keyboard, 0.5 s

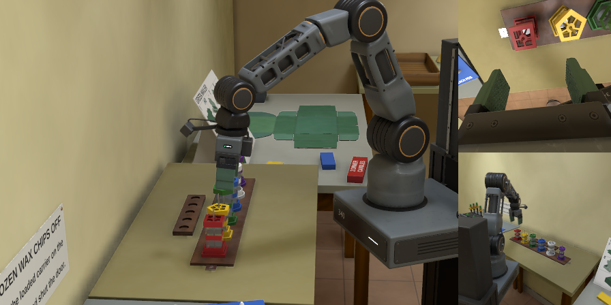R -21 576 1580, -11 99 1, 11 1 99, 80. Base. Camera 758, -1 31 95, 100 3 0

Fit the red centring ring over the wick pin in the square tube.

> d60 r29 w28
